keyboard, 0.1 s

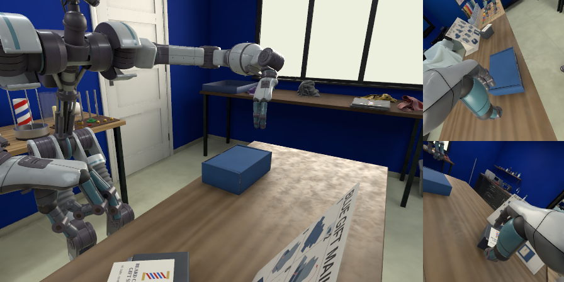R -219 305 419, 34 94 8, 94 -34 8, 43, tips 21 16 153, 21 104 155, 8 54 93. L 201 279 1064, 3 100 8, 26 -9 96, 62, tips 21 -17 153, 30 -99 155, 6 -99 154. Base. Camera 461, 0 33 94, 100 -1 0

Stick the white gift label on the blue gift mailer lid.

R> a1 f1 s2 i1 q1 l2 x13 thumb 0 2 0 index 0 -4 0 L> x1
